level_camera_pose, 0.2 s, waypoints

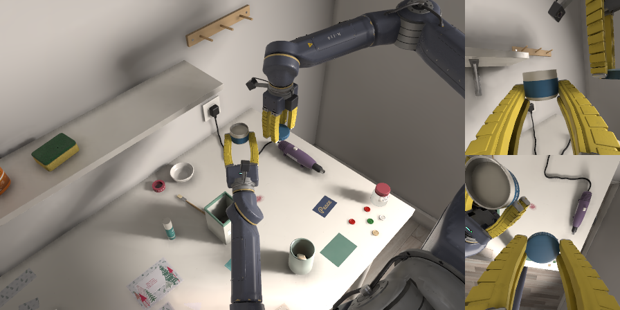R 89 755 787, 0 100 0, 68 0 73, 52. L -27 785 800, -3 -33 94, 100 0 3, 50. Camera 1068, -5 73 68, 100 6 0
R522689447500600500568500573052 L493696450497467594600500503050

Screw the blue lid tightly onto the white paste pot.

R510679447500600500568500573043 L493696450497468595600500503041
